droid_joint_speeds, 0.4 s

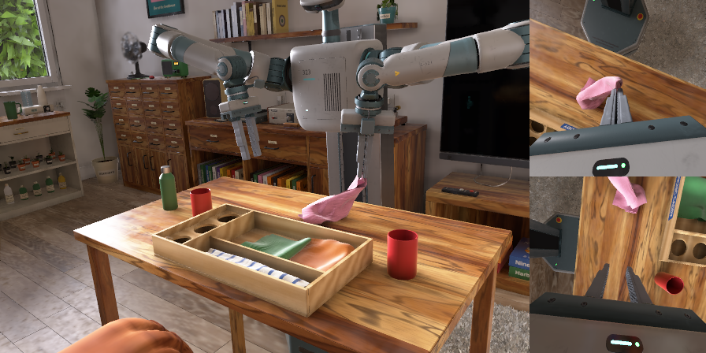R joints 114 28 -111 124 -77 61 1, 466 -73 154, 0 21 -98, 100 0 0, 40. L joints 108 68 -110 135 101 -76 -86, 404 263 125, -9 -14 -99, -50 86 -8, 2. Torso joints 604. Base. Camera 1425 802 460, -73 -63 -28, -64 77 -6

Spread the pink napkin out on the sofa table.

[-0.01, -0.15, 0.02, -0.08, 0.01, 0.04, 0.07, 0.69, -0.08, 0.12, -0.08, -0.02, -0.04, 0.01, 0.46, 1.00, 0.000, 0.000, 0.000, 0.000]
